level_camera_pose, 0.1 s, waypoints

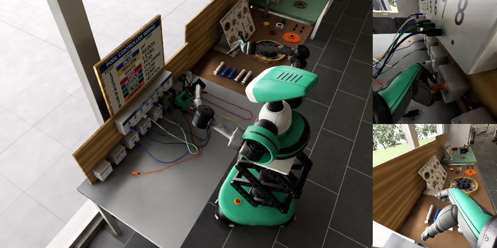R 288 1090 1437, -60 71 36, 52 0 85, 96, tips 15 -12 123, 21 106 124, 4 106 125, -13 107 122, -28 104 102. L -95 1285 1150, -54 78 31, 50 0 87, 13, tips 15 -27 124, 16 -67 125, 6 -43 69, -10 -41 63, -22 -40 57. Base. Camera 1353, 0 79 61, 100 0 0
R572772609440571536552500585096t500500500i500500500m500500500r500500500l500500500 L476821538446578531550500587013t500500500i500500500m500500500r500500500l500500500 B500500500

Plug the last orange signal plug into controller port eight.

R572772609440571537552500585096 L484814533446578531550500587013m500499503r500500503l500500502
